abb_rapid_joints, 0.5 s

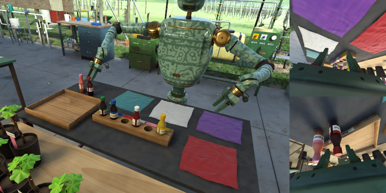R joints 46 90 -72 102 61 -42 68, 435 -564 141, 53 -20 -83, 35 94 0, 49. L joints 18 66 -23 107 117 -80 -33, 413 315 161, 16 -55 -82, 96 28 0, 59. Torso joints 391. Base. Camera 1360 300 666, -80 -36 -48, -44 90 5
T_ROB_R: MoveAbsJ [46.5,89.7,-71.7,101.7,61.0,-42.0,68.0], vmax, fine, tool0;
T_ROB_R: g_MoveTo 49.3;
T_ROB_L: MoveAbsJ [18.1,66.5,-22.6,106.7,116.8,-80.2,-32.6], vmax, fine, tool0;
T_ROB_L: g_MoveTo 59.2;
Set_torso [391.5];
Set_base [0.0,0.0,0.0];

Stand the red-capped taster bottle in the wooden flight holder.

T_ROB_R: MoveAbsJ [46.1,88.8,-71.8,100.5,59.7,-40.9,68.3], vmax, fine, tool0;
T_ROB_R: g_MoveTo 41.3;
Set_base [0.1,0.0,0.0];
